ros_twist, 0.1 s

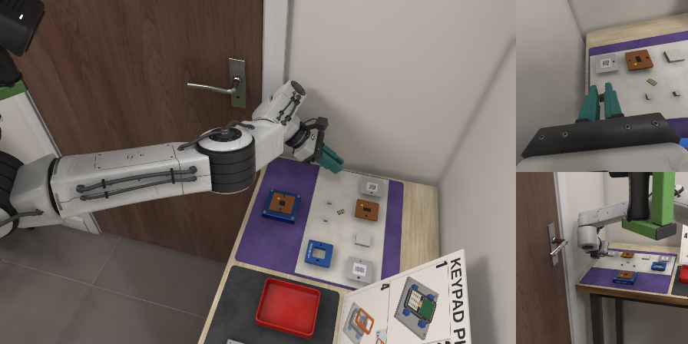R 1028 -117 57, 50 -63 -59, -78 -62 0, 14. Base. Camera 423 -547 829, 41 52 -75, 79 -62 0

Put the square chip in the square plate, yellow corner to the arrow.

twist: {linear: {x: -0.064, y: 0.008, z: 0.046}, angular: {x: 0.01, y: -0.01, z: 0.60}}
gripper: {position: 0.010}
cmd_vel: {linear: {x: 0.000, y: 0.000}, angular: {z: 0.00}}
